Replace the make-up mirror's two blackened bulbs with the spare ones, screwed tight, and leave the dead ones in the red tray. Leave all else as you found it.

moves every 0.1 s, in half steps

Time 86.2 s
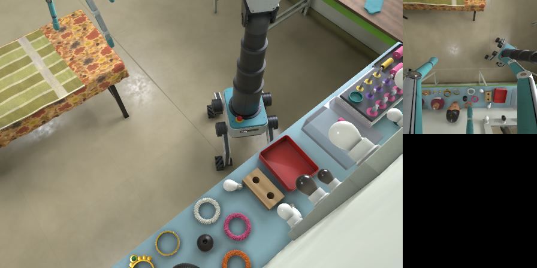C562 R420651413500600500599500514175t500404700i583548700m417548700e510595431

R503498503
B497503506
B489510521
B480518539
B473524551
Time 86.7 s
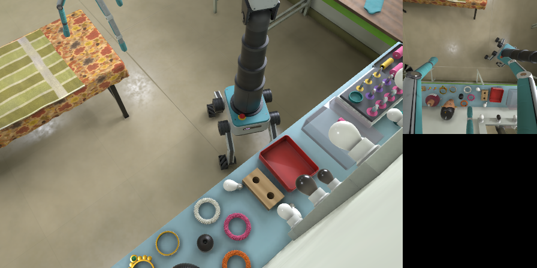C562 R431652409501600501598499521175t500404700i583548700m417548700e519595434

B471527555
B474524549
B482516535
B492506516
hold
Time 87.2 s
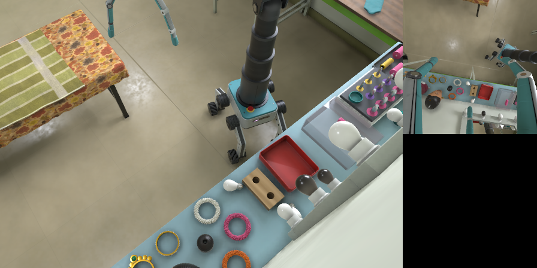C562 R457650408499600500594501534175t500404700i583548700m417548700e538595443

hold
R486504497
hold
hold
hold
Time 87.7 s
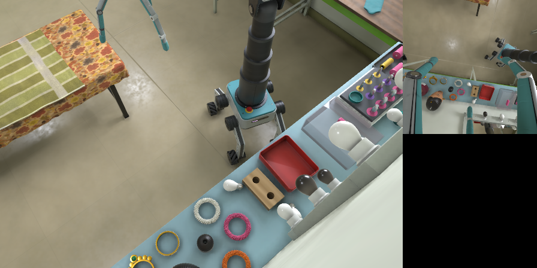C562 R452652407500600500594499534175t500404700i583548700m417548700e537595442

hold
hold
hold
hold
hold
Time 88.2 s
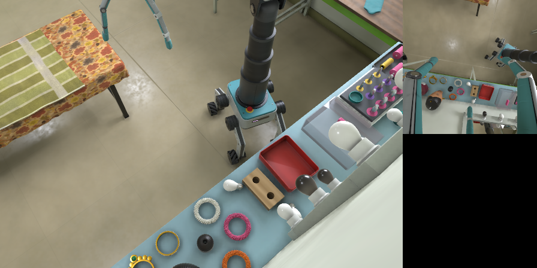C562 R453651407500600500594500534175t500404700i583548700m417548700e538595443

hold
hold
R499500499500502503500
R490508490500506508500e497510489
R477516478500510517500e501516484
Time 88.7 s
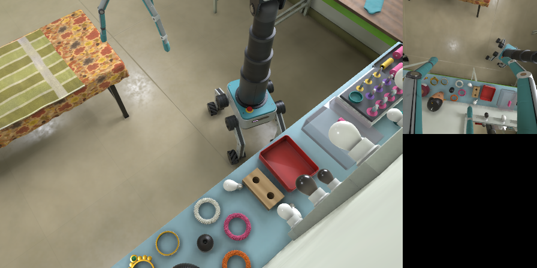C562 R452652406497600500595502532175t500404700i583548700m417548700e538596442

R467526465500514525500e506522480
R457532452497518534500e511532474
R449536441495522540500e514540472
R441540425490524547500e518548467
R437542413485526552500e521554464
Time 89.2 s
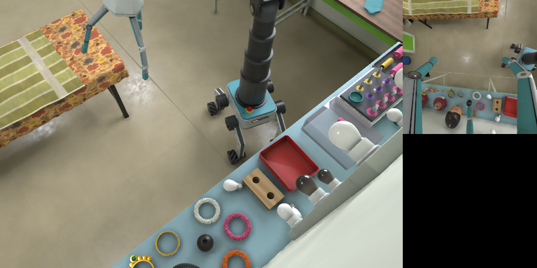C562 R441659395475597501595525519175t500404700i583548700m417548700e541602438

R437542401478526557500e524560464
R438540392471526558500e525566463
R443538384464524560500e525572463
R452536377457522558500e527578464
R465536373450518557500e528584466
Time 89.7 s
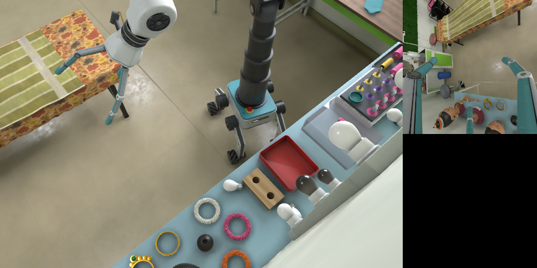C562 R424667368434574490575565489175t500404700i583548700m417548700e547616430

R479534373442512553500e528588469
R493534376438506549500e527586473
R506534383434502544500e525588477
R520534391434498539500e521582481
R532536402434492533500e517580483
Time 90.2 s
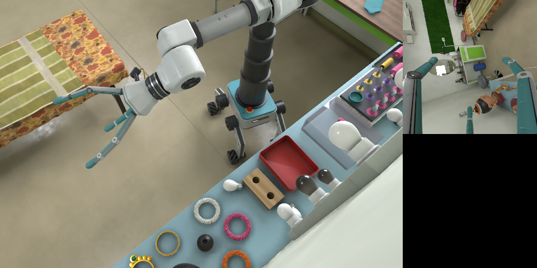C562 R422673340413538468550573454175t500404700i583548700m417548700e554634425

R542534412437488527500e515578487
R548534426439484522500
R550532440444482517500
R549530453451482513500
R545526466459484510500
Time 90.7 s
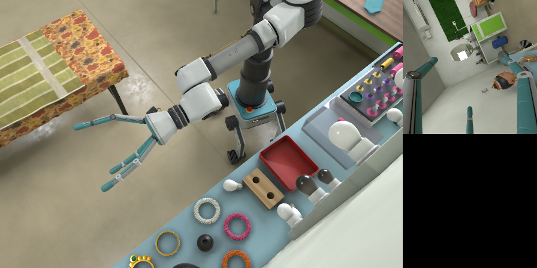C562 R431679324415508448547556432175t500404700i583548700m417548700e558648424

R542522474465486507500
R535518484473488504500
R525512491480490503500
R514502497
R507500501
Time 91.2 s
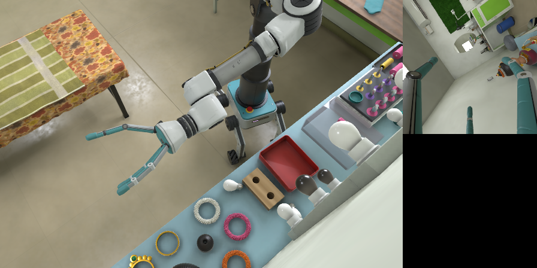C562 R437682319419497442550546427175t500404700i583548700m417548700e560655424

hold
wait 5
R501494507
R503492508
hold
hold
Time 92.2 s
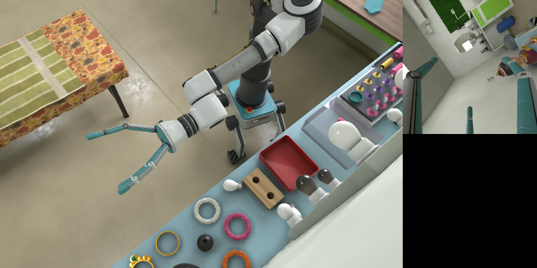C562 R438681320419497442551546427175t500404700i583548700m417548700e560654425

hold
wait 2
R497496506501500504500
R492494506506500508500
R482494507513502513500
R475490509519504518500
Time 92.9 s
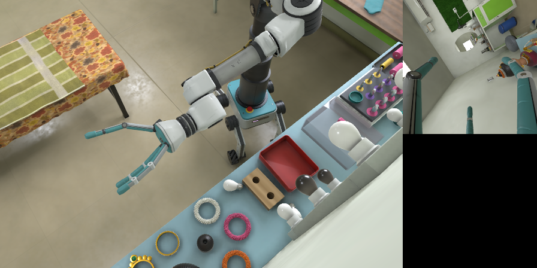C562 R437681320419496442549550428175t500404700i583548700m417548700e560655424

R469488509524504524500
R465484510530506532500e484556490
R460482512537506536500e482570490
R458478512543508542500e480576492
R458470512547510549500e474578492
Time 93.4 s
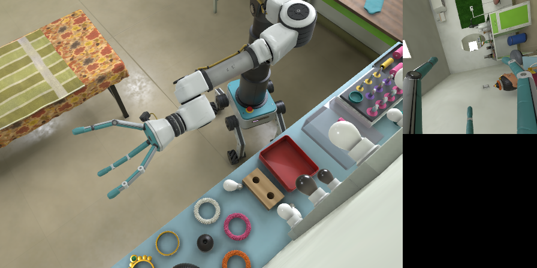C562 R429678322418491444531575442175t500404700i583548700m417548700e557665423

R459466513553512555500e470584493
R465462513558514560500e466598497
R473456510563516567500e462604502
R484450507566520573500e459610507
R497446503567522577500e455614512
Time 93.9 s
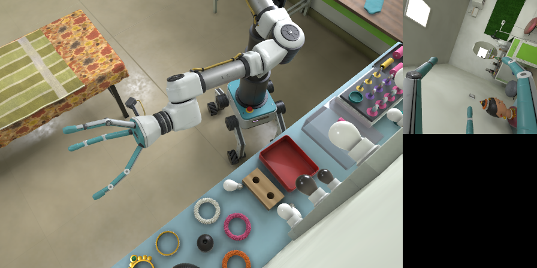C562 R421669323419478445487597480175t500404700i583548700m417548700e551683422

R511446503567526580500
R521446504564526583500
R526450508554528579500
R517454520539526572500
R507458532520520559500
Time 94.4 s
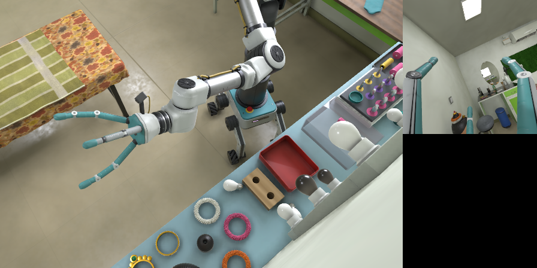C562 R424659323426460446440576526175t500404700i583548700m417548700e541707428

R493458547502510547500e376626552
R485456558483498534500e358618559
R481452565470486524500e338608568
R486450565462472516500e328594575
R503450559459460510500e321576582
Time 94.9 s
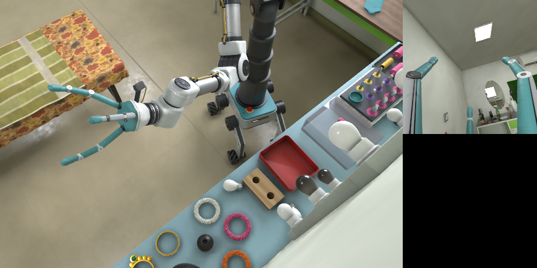C562 R422648335441436452421557522175t500404700i583548700m417548700e515731440

R526454548463448506500e320558589
R550464535469440503500e320538595
R572480521476434502500e323520597
R589502509484428499500e327500596
R603524498494426494500e335484593
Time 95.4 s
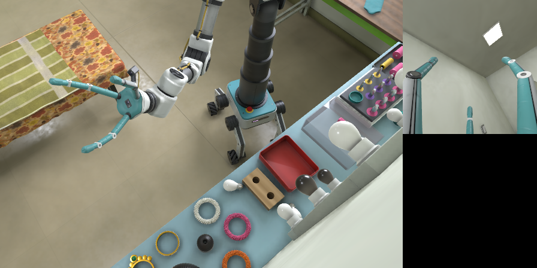C562 R434641341464424446421556474175t500404700i583548700m417548700e480740460

R612544492501426490500e345468589
R617566489511426486500e356454580
R619588491520428483500e369442573
R616606493525432480500e382434566
R612622501531438477500e394428556
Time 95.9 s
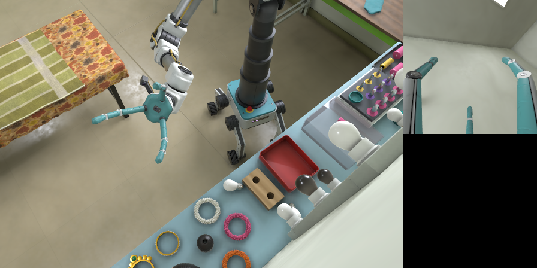C562 R460657337489431428452567443175t500404700i583548700m417548700e451731477

R603634506535444476500e407426546
R596642513541450476500e420426539
R585644522541456476500e430426532
R574644531542462477500e439428524
R562640536542468477500e448432519
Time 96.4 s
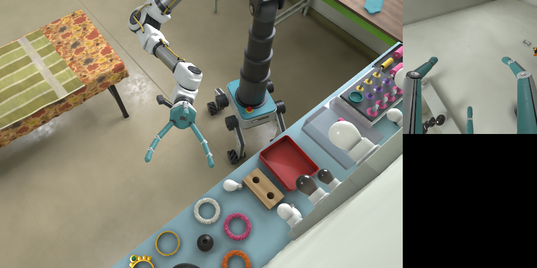C562 R481689339508454411486588454175t500404700i583548700m417548700e434716486

R553632541541474478500e456436513
R544620544538478481500e463442509
R536606544535484484500e470448504
R527592541531488486500e476454502
R520576537525492488500e480462500
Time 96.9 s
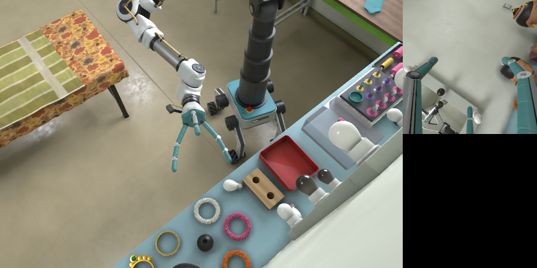C562 R490717346518478404505598479175t500404700i583548700m417548700e427704487

R514558531520494491500e486470500
R512542525514494494500e490480501
R506522517510496496500
hold
hold
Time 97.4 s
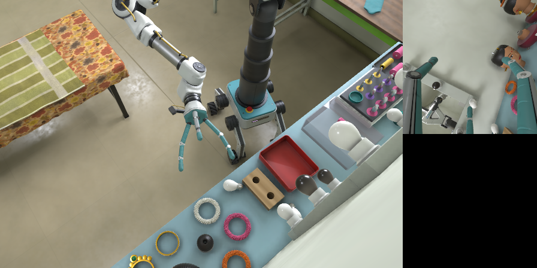C562 R492727351520487403511599490175t500404700i583548700m417548700e425699487

R501498501
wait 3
R503496503
hold
R504498501
hold
hold
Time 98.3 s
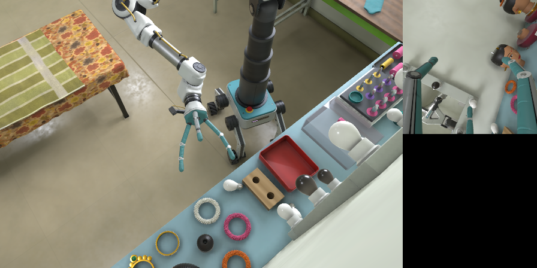C562 R493727351520488403511599490175t500404700i583548700m417548700e425700487

R501496501
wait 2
R528500508t500504500i497498500m503498500
R557508514499498501500t500509500i492495500m508495500
R591516519500490506500t500512500i490494500m510494500
R612520520501480507500t500511500i490495500m510495500
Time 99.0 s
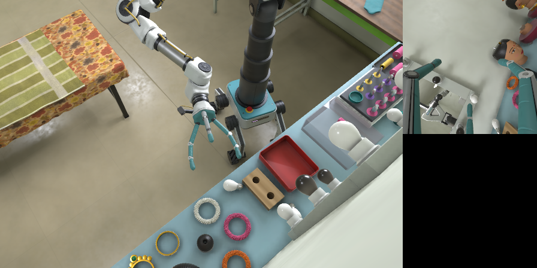C562 R502729352523488403510599490157t500415700i574542700m427542700e427705486

R619524522501468510500t500511500i490495500m510495500
R616526519499458510500t500511500i490495500m510495500e518526487
R606526515497450511500t500511500i491494500m509494500e520530494
R598526512497448509500t500511500i491494500m509494500e527544501
R584526509497452509500t500511500i491494500m509494500e533552504
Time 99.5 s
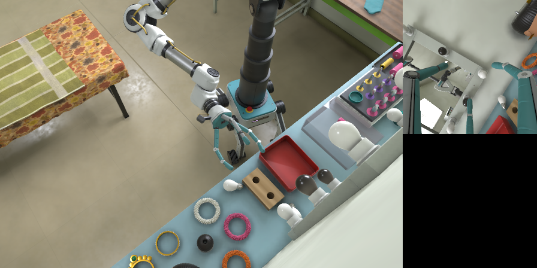C562 R527735356553489416506599491121t500434700i558533700m442533700e432712484

R576524508497458509500t500511500i490495500m510495500e528536486
R581524506496462510500t500511500i490495500m510495500e522506455
R591524508494464511500t500511500i490494500m510494500e519486429
R599526511493472513500t500512500i490494500m510494500e528502438
R602526511493484513500t500512500i490494500m510494500e544536467
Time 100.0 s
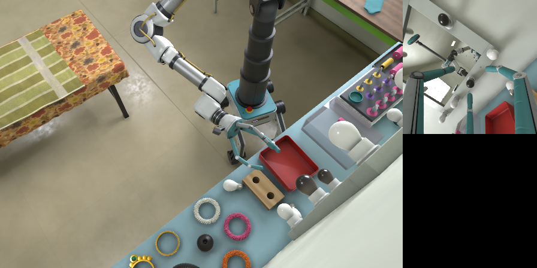C562 R547742358573492432501599489084t500453700i542524700m458524700e439717476

R595522512494496511500t500512500i490494500m510494500e565580511
R584516509496504510500t500504499i495497499m505497499
R569512509497510509500t500515497i481489496m519489496
R559512508500514508500t500502500i497498500m503498500
R562516505500516508500t500508499i491495499m509495499
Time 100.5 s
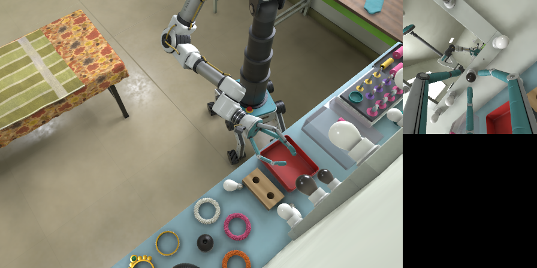C562 R563746358571495430493599487052t500466699i528516698m472516698e462742487

R574520502500518511500t500495502i507504502m493504502
R583522495500518511500t500496501
R588522488499514510500t500495501
R575518484499510507500
R556510480
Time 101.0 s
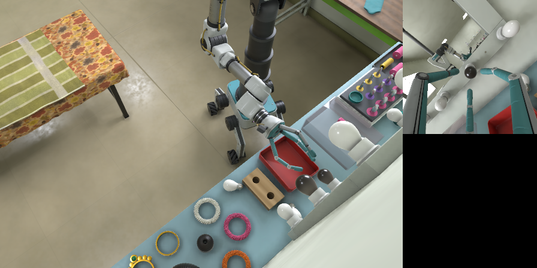C562 R578751356564499423486598487062t500463700i532519700m468519700e500757498

R534504486500502503500
hold
R506498500
hold
hold
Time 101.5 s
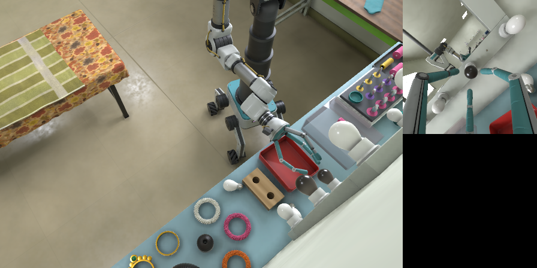C562 R582752354563500423484598487062t500463700i532519700m468519700e506757497

R507498493
R514498483
R522500472
R528500466t500503500i497499500m503499500
R528500466i497498499m503498499
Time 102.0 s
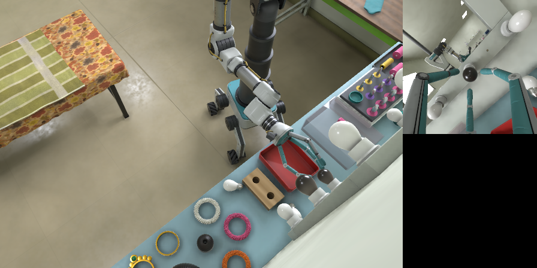C562 R586752349563500423484598487059t500464700i531518700m469518700e508757492

R527496470t500509498i488493497m512493497
R522496477t500503500i498498500m502498500
R517498483t500507499i492496499m508496499
Rt500498501i504502502m496502502
Ri503502501m497502501
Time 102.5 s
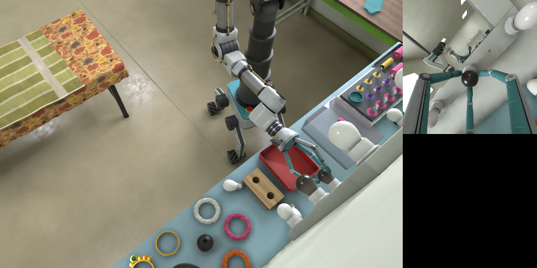C562 R589752344563500423484598487046t500470699i525514699m475514699e512756487

R503496503t500496501m495503501
Rt500503500i498499500m502499500
Rt500505500i496498500m504498500
Rt500505500i496498500
Rt500505500i496498500m504498500
Rt500501500i496497500m504498500
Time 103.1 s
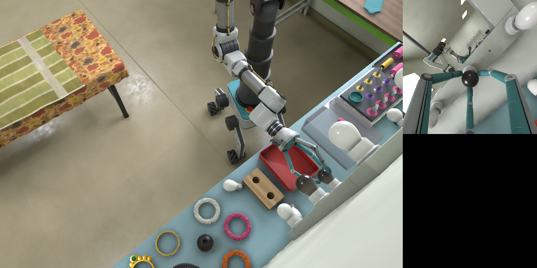C562 R589752344563500423484598487041t500473700i524514700m477514700e513756487

Ri501500500m504497500
Rt500508498i491495498m508495498
Rt500517495i481489494m517490494
R501498501494500506500t500523493i472484490m525486490
R500498503471500536500t500515496i481489494m517490494
R500498503440500570500
R499498504420500595500t500516496i482487494m520492494
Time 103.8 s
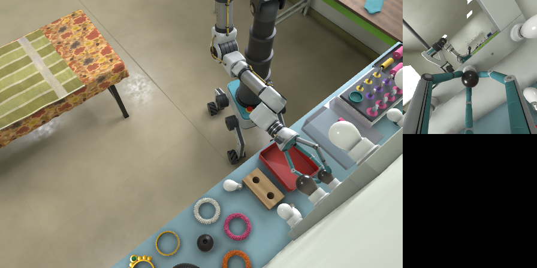C562 R589752344563500422468591474038t500475699i520517699m476509699e510756486

R499498504410500605500t500517495i482481492m525495492
R499498504410500608500t500519494i484474491m530499491
R499498504409498610500t500521493i484472490m532499490
R499494504409498610500t500520494i480475490m529497491
R497490503407498608500i476478490m525494492
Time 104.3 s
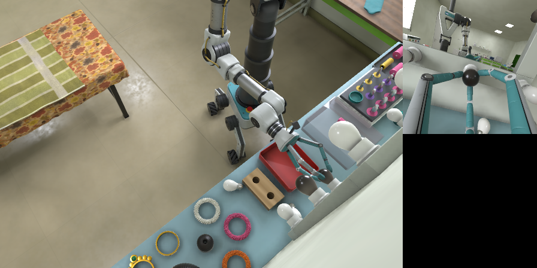C562 R589753344563501423423512437037t500476699i525514699m481512699e502754482

R499488504407500608500i474480490m523492492
R500488506407500608500
R501488507407500608500
R501490507409498610500
R503490508409498610500
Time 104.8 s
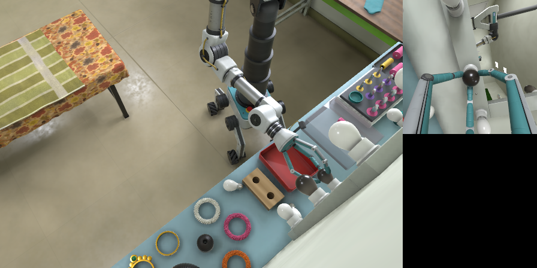C562 R589753344563500423453420462037t500476699i525514699m481512699e500753480

R503490508409498610500
R504492510407498608500i475478489
R504494510409498610500
R506496511410500608500m524494491e520506508
R506496511410500608500e527508513
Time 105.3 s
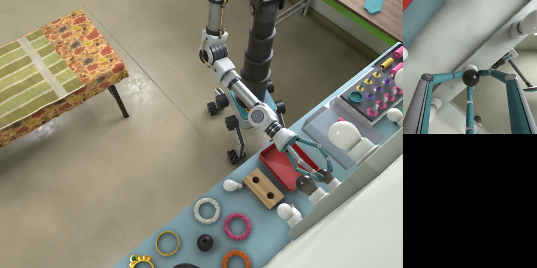C562 R588752343563500423530408525037t500476699i525514699m481511699e500753479

R506498511410500608500e534508517
R506500511409498610500
R504502510409500610500
R504504510410500608500
R503504508410500608500
